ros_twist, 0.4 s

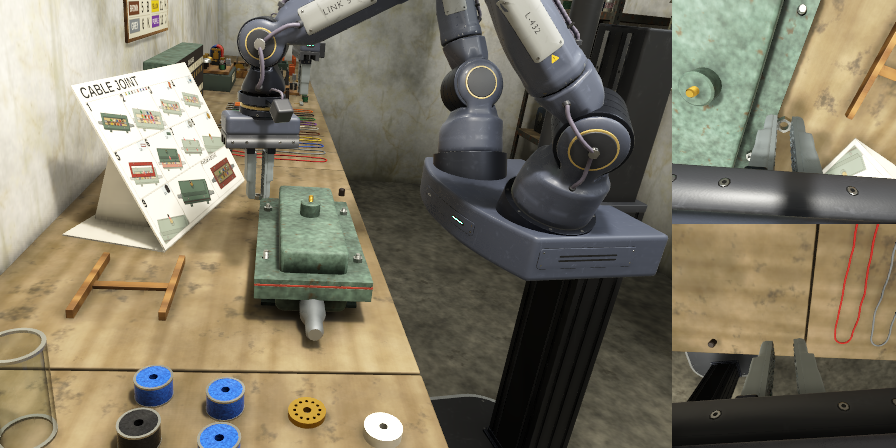R 391 -434 219, 0 0 -100, 0 -100 0, 18. L 556 95 140, 0 0 -100, 99 11 0, 12. Base. Camera 655 908 427, -25 -89 -38, -97 24 9

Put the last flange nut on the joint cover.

right_twist: {linear: {x: 0.000, y: 0.001, z: 0.000}, angular: {x: 0.00, y: 0.00, z: 0.00}}
right_gripper: {position: 0.018}
left_twist: {linear: {x: 0.001, y: 0.150, z: 0.000}, angular: {x: 0.02, y: 0.00, z: 1.92}}
left_gripper: {position: 0.007}
cmd_vel: {linear: {x: 0.000, y: 0.000}, angular: {z: 0.000}}
